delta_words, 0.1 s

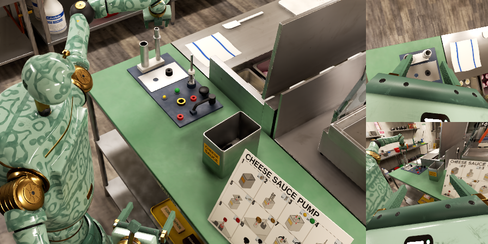R -93 1099 734, 32 19 93, 95 -11 -31, 110. L -120 1209 1746, -8 87 48, 99 1 15, 71. Base. Camera 1450, 0 72 70, 100 1 0

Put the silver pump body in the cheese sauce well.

R right 0 L right 2 down 15 away 7 ccw 6 close 21 B500500500
